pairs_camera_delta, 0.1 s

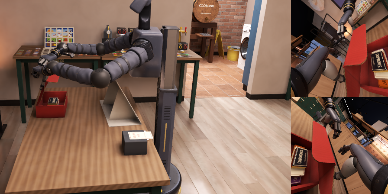R -637 -155 1978, -39 92 -4, -23 -14 -96, 79, tips 13 0 124, 24 94 125, 6 93 125, -10 40 66, -21 39 59. L -609 -87 1805, -48 71 51, 48 70 -53, 82, tips 14 3 125, 24 -93 125, 6 -93 125, -10 -40 66, -22 -39 60. Base. Camera 790, 5 -94 -35

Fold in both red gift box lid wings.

R: position x=+11 y=+4 z=-6 rotation rx=-5.2 ry=+4.7 rz=+0.9 grip=-13 thumb thumb_x=+2 thumb_y=+1 thumb_z=+0 index index_x=+0 index_y=-1 index_z=+0 middle middle_x=+1 middle_y=+0 middle_z=+0 ring ring_x=+0 ring_y=+1 ring_z=+0 little little_x=+0 little_y=+0 little_z=+1 | L: position x=+9 y=-1 z=+9 rotation rx=+5.2 ry=-4.7 rz=-0.9 grip=-2 thumb thumb_x=+1 thumb_y=-3 thumb_z=-1 index index_x=+0 index_y=+0 index_z=+0 middle middle_x=+0 middle_y=+0 middle_z=+0 ring ring_x=+0 ring_y=+0 ring_z=+0 little little_x=+0 little_y=+0 little_z=+0 | base forward=+0 left=+0 turn_left=+0.0
